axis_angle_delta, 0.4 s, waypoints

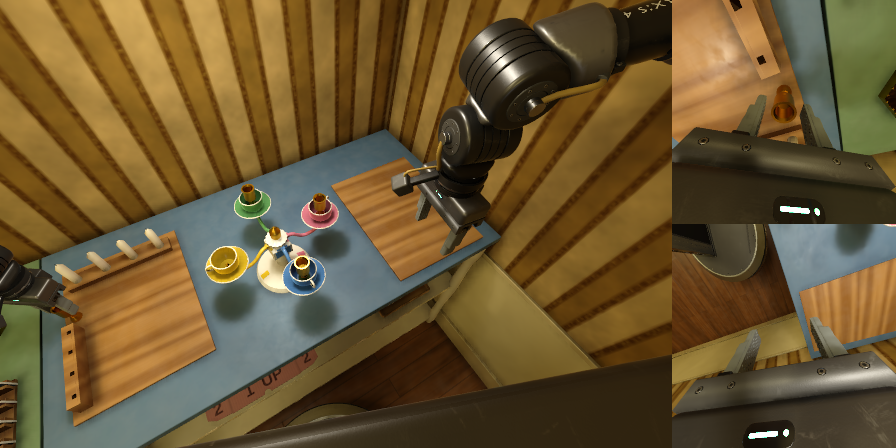R 410 -235 1080, 0 0 -100, 97 24 0, 70. L 498 582 827, 1 0 -100, 22 98 0, 48. Base. Camera 123 -12 1530, 59 -9 -80, -16 -99 0

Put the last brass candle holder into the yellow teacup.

right position: 0.0 0.0 0.0
left position: -0.1 0.0 0.0; gripper: 0.0
base: 0.0 0.0 0.0
